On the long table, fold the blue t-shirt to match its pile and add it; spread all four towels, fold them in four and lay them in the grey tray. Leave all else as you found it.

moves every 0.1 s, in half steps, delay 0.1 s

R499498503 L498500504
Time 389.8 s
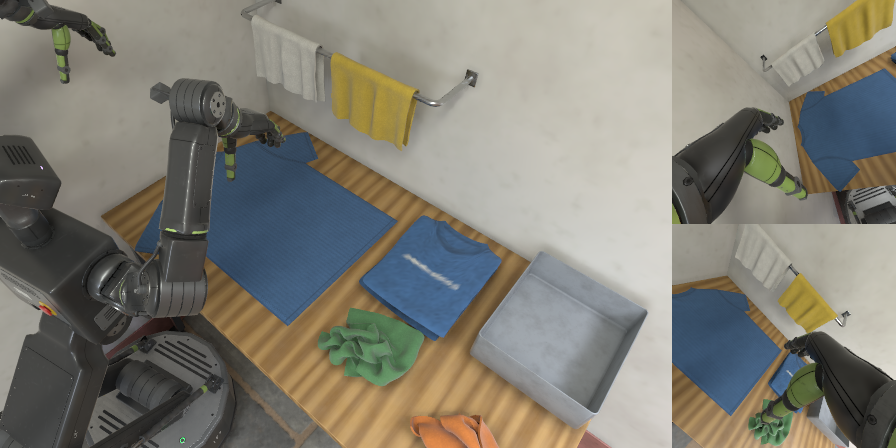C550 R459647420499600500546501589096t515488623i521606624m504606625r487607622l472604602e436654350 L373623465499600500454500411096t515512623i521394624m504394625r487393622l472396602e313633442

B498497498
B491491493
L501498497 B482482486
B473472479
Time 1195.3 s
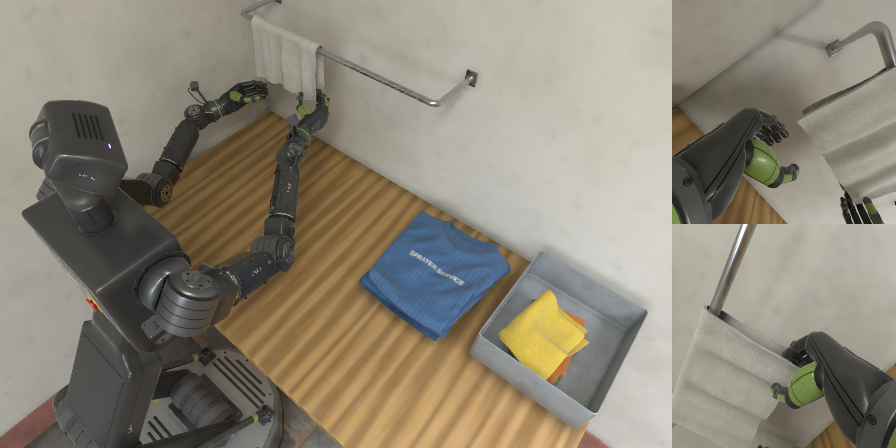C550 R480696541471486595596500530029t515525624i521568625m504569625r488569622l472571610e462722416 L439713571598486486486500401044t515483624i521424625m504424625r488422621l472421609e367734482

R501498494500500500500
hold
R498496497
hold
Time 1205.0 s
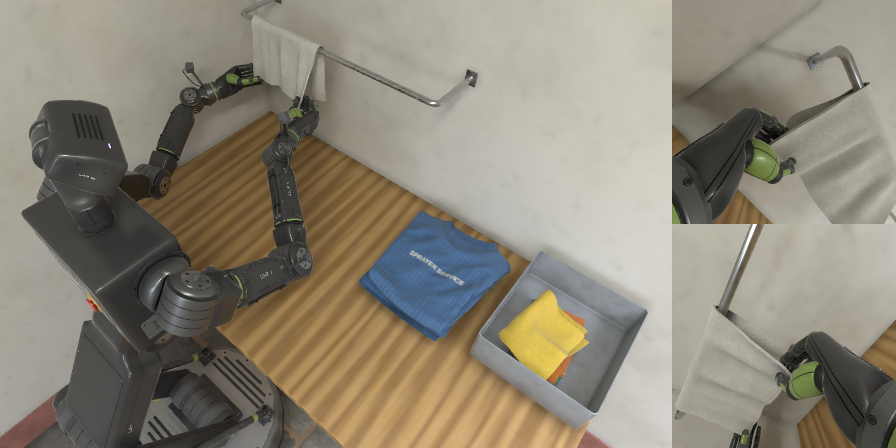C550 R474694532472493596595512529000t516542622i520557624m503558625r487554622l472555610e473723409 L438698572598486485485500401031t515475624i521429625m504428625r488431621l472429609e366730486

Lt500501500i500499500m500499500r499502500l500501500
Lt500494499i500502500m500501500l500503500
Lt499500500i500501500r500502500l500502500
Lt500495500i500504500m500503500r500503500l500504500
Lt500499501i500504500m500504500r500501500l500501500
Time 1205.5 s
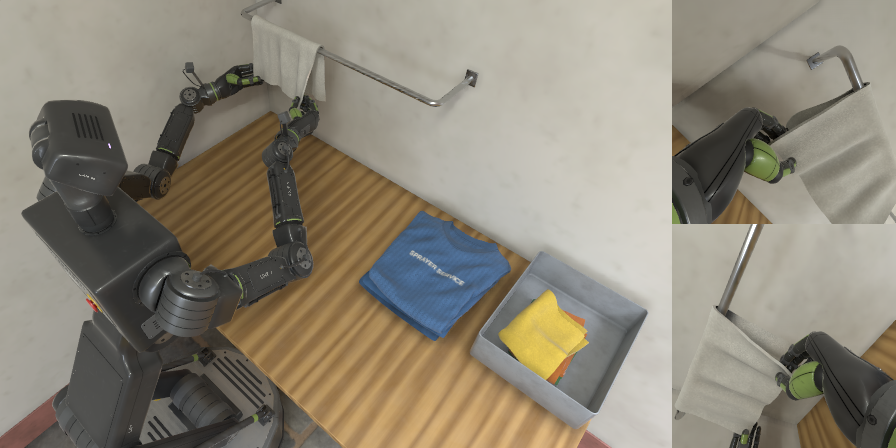C550 R474694532472493596595512529000t516542622i520557624m503558625r487554622l472555610e473723409 L438698572598486485485500401027t515473624i521431625m504429625r487433621l472431609e366730486

Lm500505500
Lt501494498i500504499m500502499r500503500l500503500
Lt500498500i500503500m500504500r500503500l500503500
Lt500496499i500502500m500501500r500504500l500505500
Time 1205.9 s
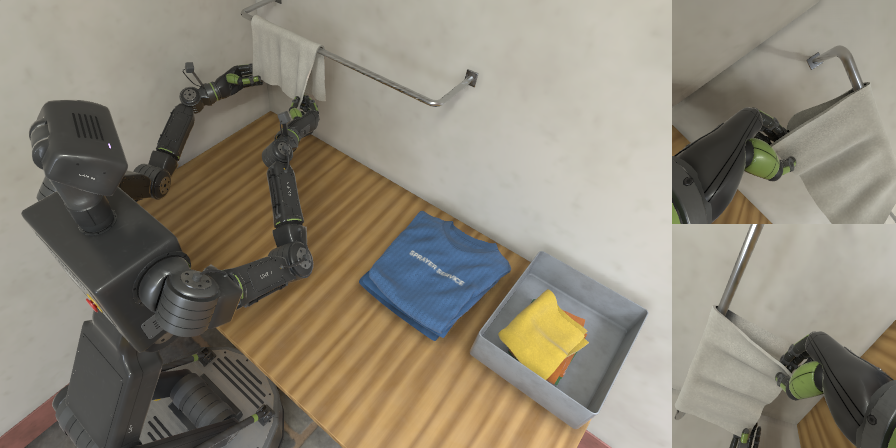C550 R474694532472493596595512529000t516542622i520557624m503558625r487554622l472555610e473723409 L438698572598486485485500401017t516468623i521436625m504434625r487436621l472435609e366730486

Lt500491498i500504499m500502500
Lt500499500i500501500r500503500l500503500
Lt500496499i500503499m500502499r500503500
Lt500503502i500501501m500504501r500501500l501500500
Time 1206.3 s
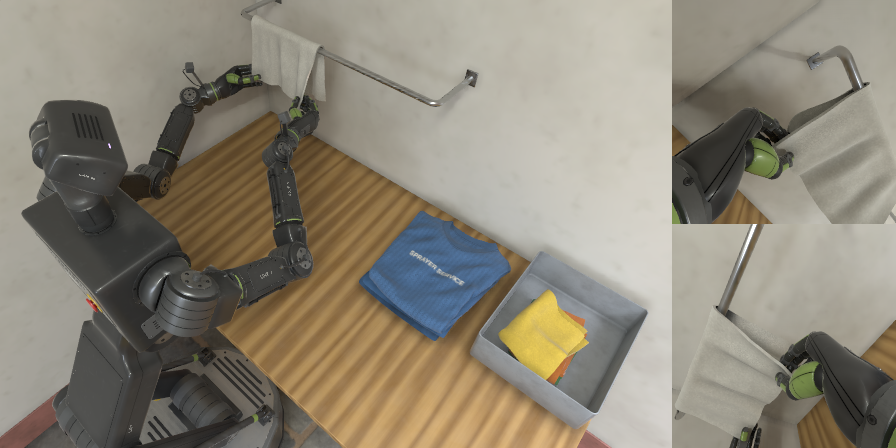C550 R474694532472493596595512529000t516542622i520557624m503558625r487554622l472555610e473723409 L438698572598486485485500401012t515464623i521439625m504436625r487440621l472438609e366730486

Ll500499500
Lt500503501i500498501m500499501r500501500l500501500
Lt501492498i500504499m500502499r500504500l500504500
Lt500501500i500501500m500501500r500499500l501500500
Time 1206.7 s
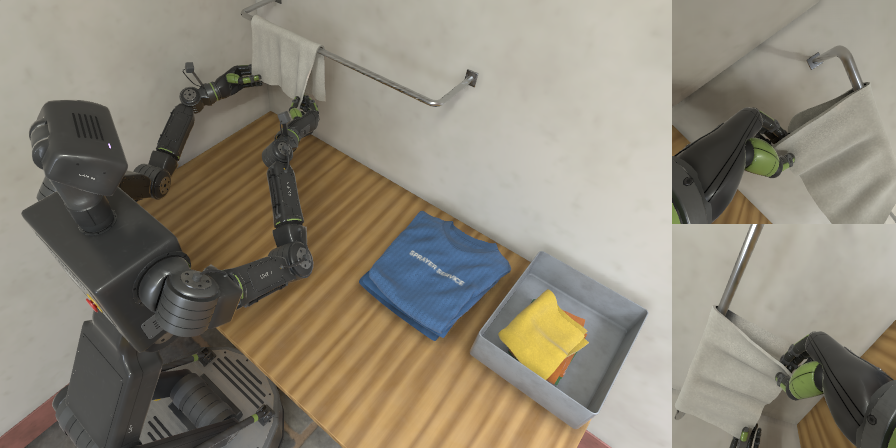C550 R474694532472493596595512529000t516542622i520557624m503558625r487554622l472555610e473723409 L438698572598486485485500401012t515466624i521439625m504438626r487441621l472438609e366730486

Lt500499500m500501500r500503500l500503500
Lt500495498i500503499m500502499l500503500
Lt501486495i500507497m500504498r500504500
Lt502483494i499509497m500505498
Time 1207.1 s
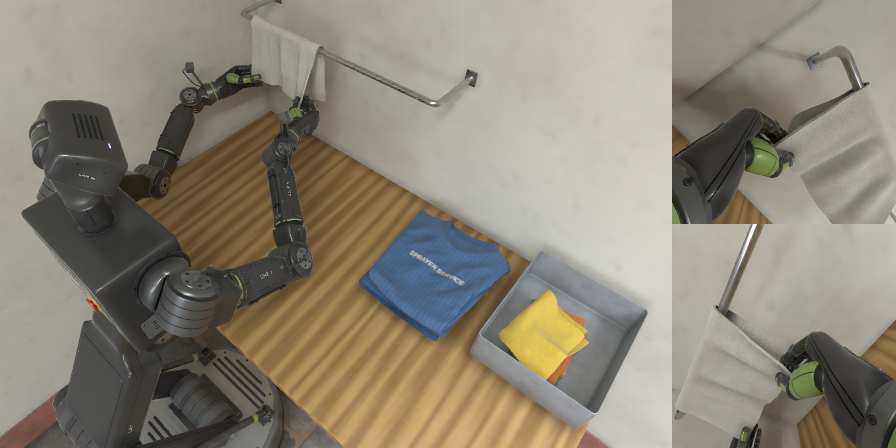C550 R474694532472493596595512529000t516542622i520557624m503558625r487554622l472555610e473723409 L438698572598486485485500401002t516459622i521443624m504441624r487444621l472443609e366730486

Lt499503501i500499500m500499500
Lt500497499i500503499m500500501
Lt501489496i500508498m500502500l500501500
Lt501486495m500504499
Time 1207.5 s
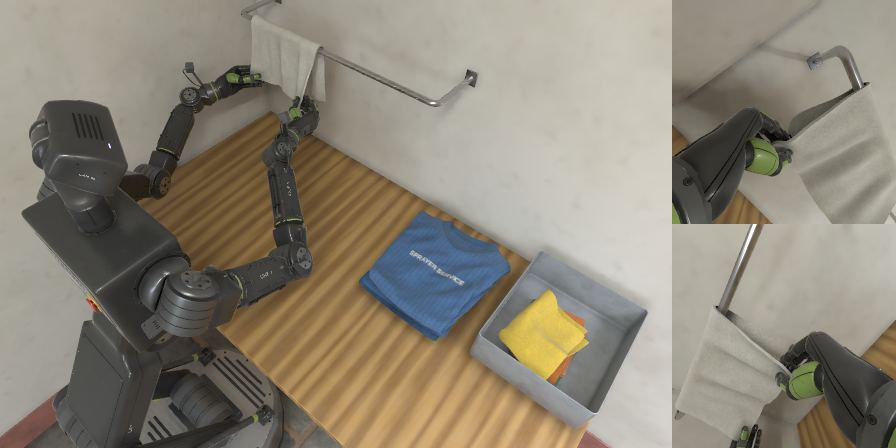C550 R474694532472493596595512529000t516542622i520557624m503558625r487554622l472555610e473723409 L438698572598486485485500401002t516459622i521443624m504442625r487445621l473443609e366730486

Lt501487495i499508497r500501500
Lt501486495i499509497m500504499r500502500l500501500
Ll500501500
hold
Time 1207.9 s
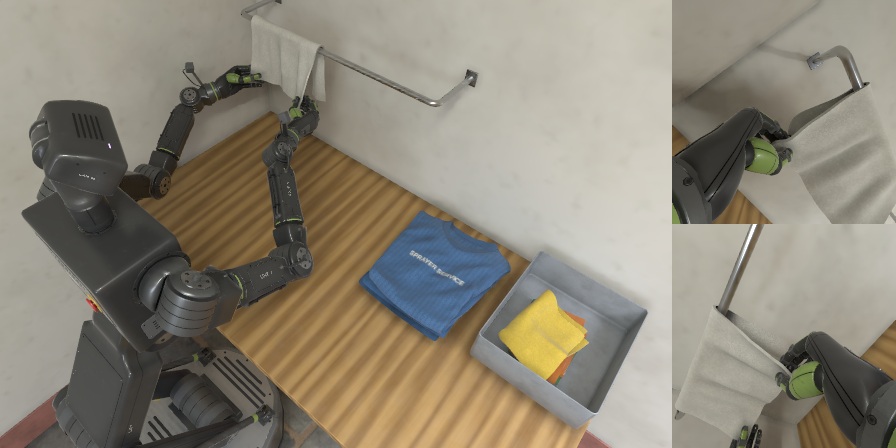C550 R474694532472493596595512529000t516542622i520557624m503558625r487554622l472555610e473723409 L438698572598486485485500401000t516457623i521443625m504444625r487447621l472445609e366730486

Lt502486494i500511496m501504498r500501500l500502500
hold
hold
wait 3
R499492491 L496492491498500501500
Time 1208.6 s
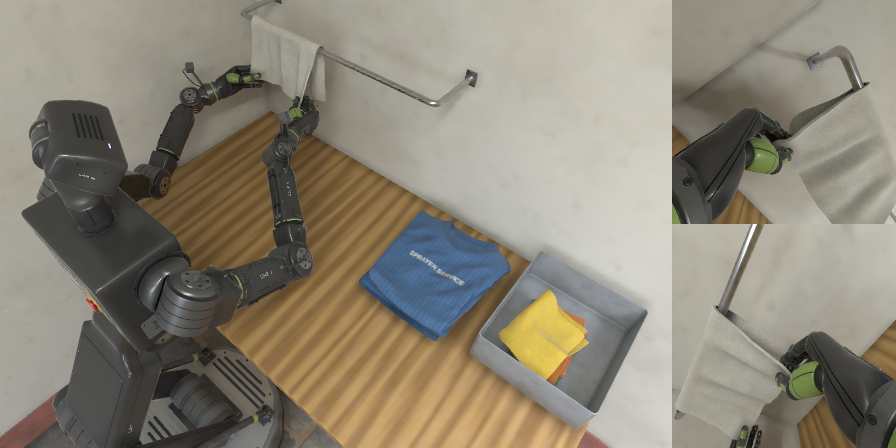C550 R474694532472493596595512529000t516542622i520557624m503558625r487554622l472555610e473723409 L438698572598486485485500401000t516457623i522443625m505444625r487448621l472447609e366730486

R498488487498502501500 L493486483495500503500
R498486482497502502500 L492480477494498506500
R497484481497502502500 L491478472493498507500
R497482478497502502500 L489476469491500508500
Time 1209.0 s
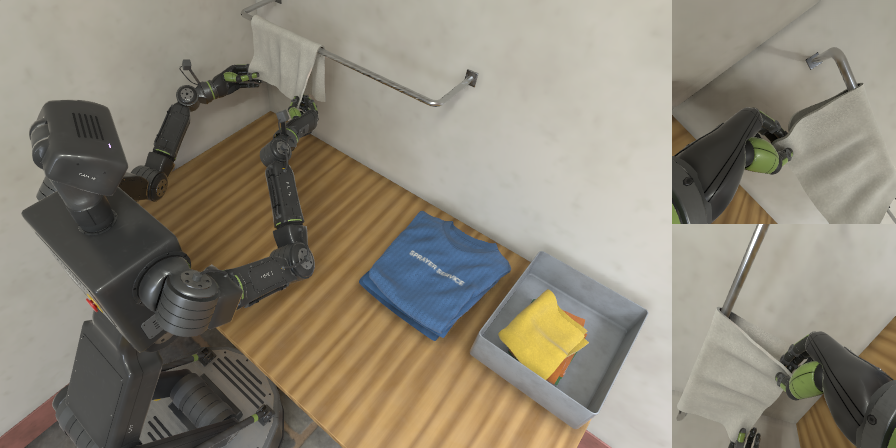C550 R473692529473495596595514527000t515542622i520557624m503558625r487554622l472555610e474722409 L437695568599489487486495401000t516457623i522443625m505444625r487448621l472447609e362732486

R497480478495502503500 L488474467491500508500
R497480478495502503500 L488472467489500509500
R496480476495502503500 L488472467489500509500
R497482478495502503500 L489474469491500508500
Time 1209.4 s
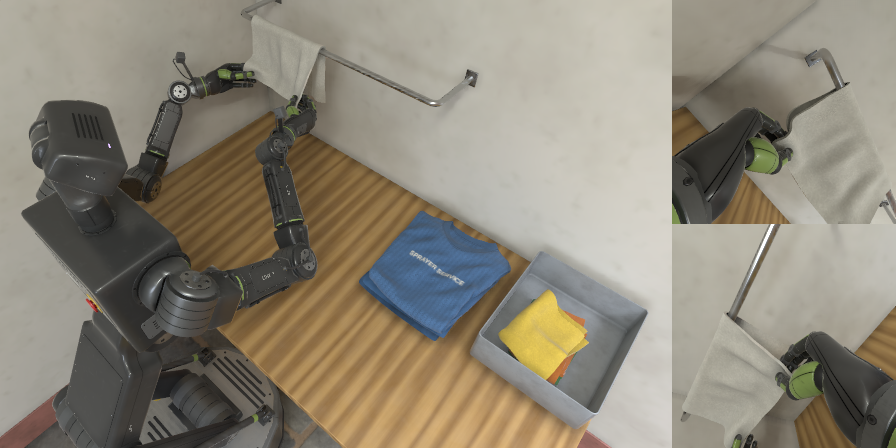C550 R473688524475498597595518525000t515542622i520557624m503558625r487554622l472555610e476722408 L434689561599495489488485402000t516457623i522443625m505444624r487448621l472447609e357733486

R497482481 L490478471493500507500
R498484482498500504500e509492499 L491480475494500506500
R497488485e509492499 L494484480494500506500
R498492489498500501500 L497490488
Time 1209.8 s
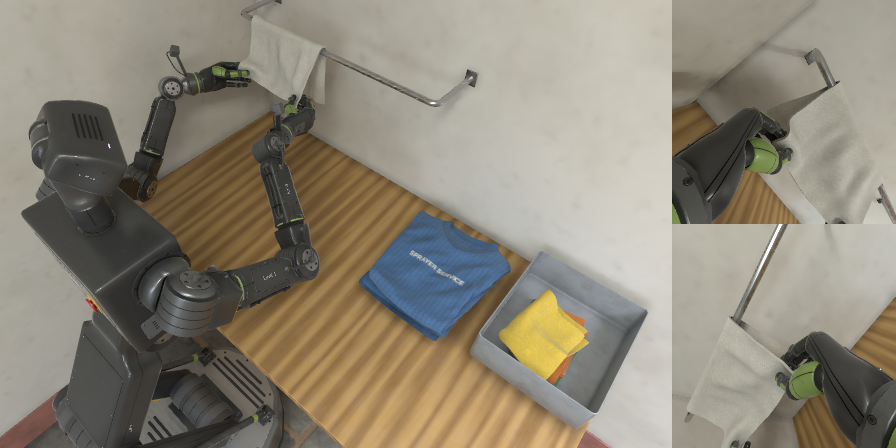C550 R472686522476499597595520524000t515542622i520557624m503558625r487554622l472555610e477721407 L432686557599499489489480403000t516457623i522443625m505444624r487448621l472447609e355732486

hold
hold
hold
B498498500
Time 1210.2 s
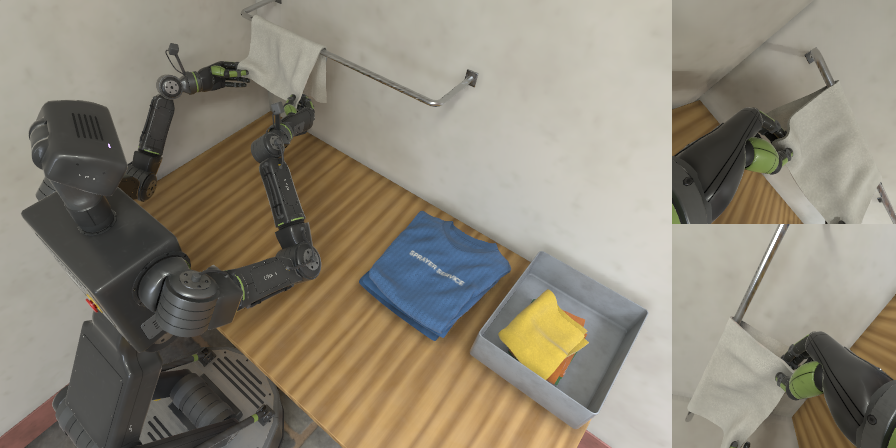C550 R472686521476500597595520524000t515542622i520557624m503558625r487554622l472555610e477720407 L432686557599499489489480403000t516457623i522443625m505444624r487448621l472447609e355732487

B491492500
B481482499
B471472499
B463465499
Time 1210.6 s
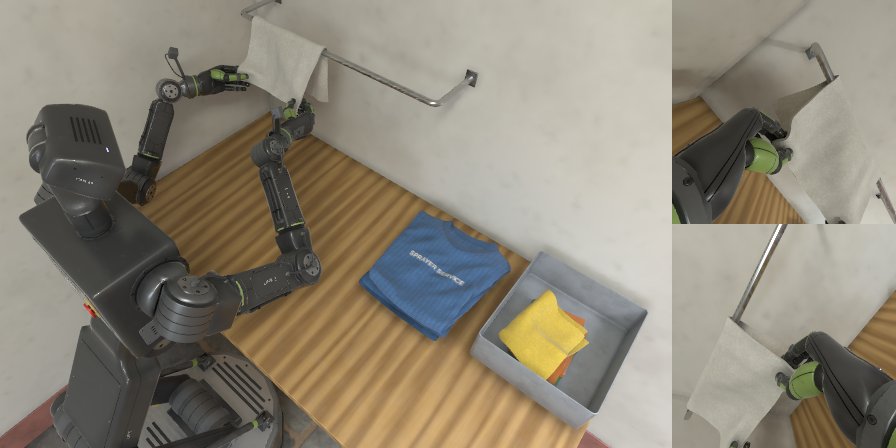C550 R473686512476500597595520524000t515542622i520557624m503558625r487554622l472555610e478721397 L432686548599499489489480403000t516457623i522443625m505444624r487448621l472447609e356732476

B459461498
B458461498
B463465499
B470472499
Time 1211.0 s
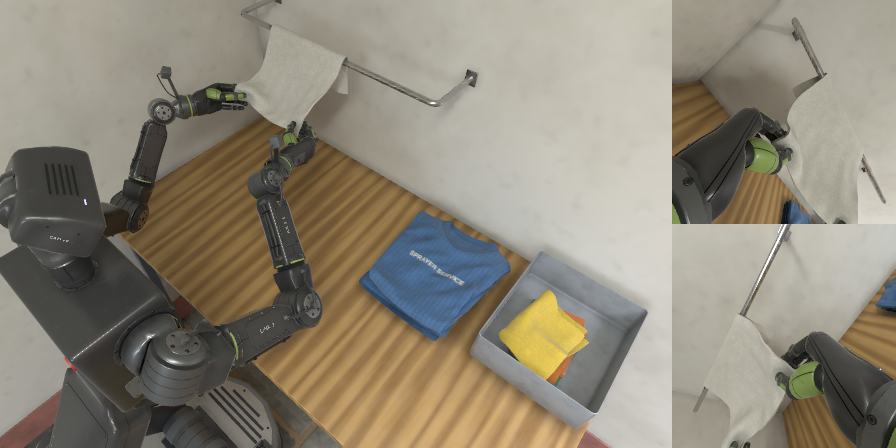C550 R475685485476500597595520523000t515542622i520557624m503558625r487554622l472555610e479720373 L434685521599499488488481403000t516457623i522443625m505444624r487448621l472447609e357732453

B479481499
B490491499
hold
hold
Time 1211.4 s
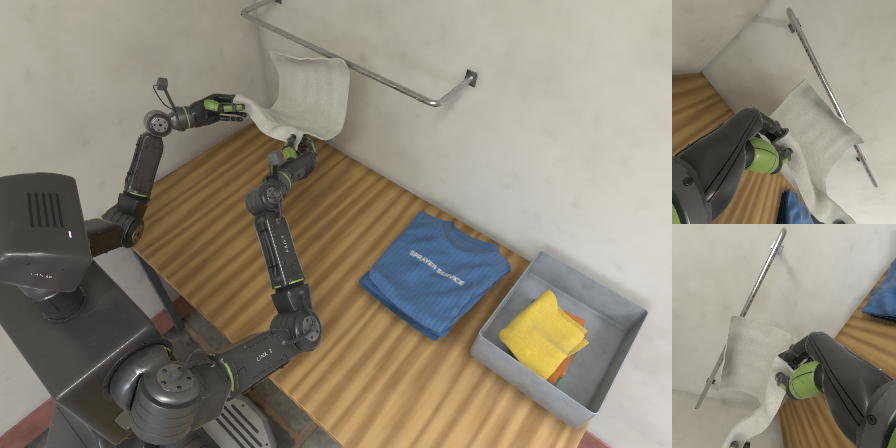C550 R475686479477500597595520523000t515542622i520557624m503558625r487554622l472555610e479720365 L435686515599499488488480403000t516457623i522443625m505444624r487448621l472447609e358732445

hold
hold
L498490487
hold
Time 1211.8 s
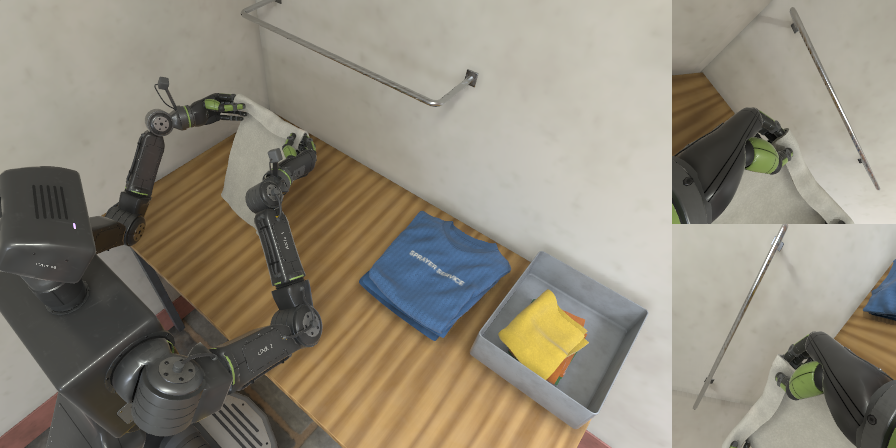C550 R475686479477500597595520523000t515542622i520557624m503558624r487554622l472555610e479720365 L435686515599499488488480403000t516457623i522443625m505444624r487448621l472447609e358732445

hold
hold
hold
hold
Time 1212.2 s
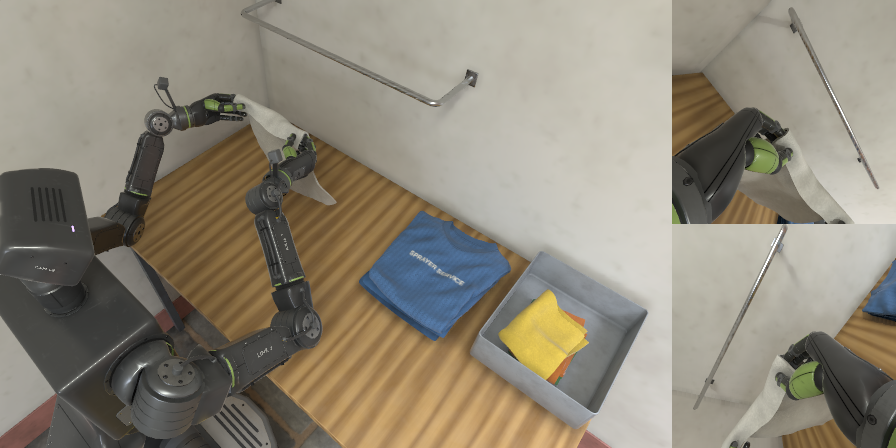C550 R475686479477500597595520523000t515542622i520557624m503558624r487554622l472555610e479720365 L435686515599499488488480403000t516457623i522443625m505444624r487448621l472447609e358732445

hold
hold
hold
hold
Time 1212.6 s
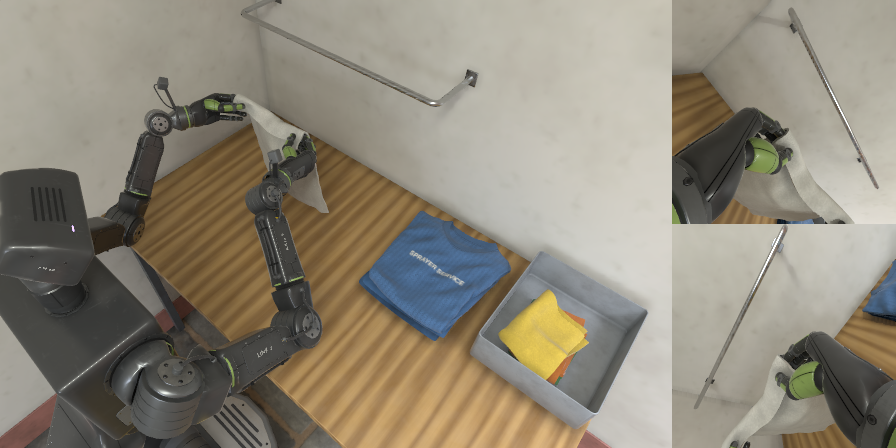C550 R475686479477500597595520523000t515542622i520557624m503558624r487554622l472555610e479720365 L435686515599499488488480403000t516457623i522443625m505444624r487448621l472447609e358732445

hold
hold
hold
hold
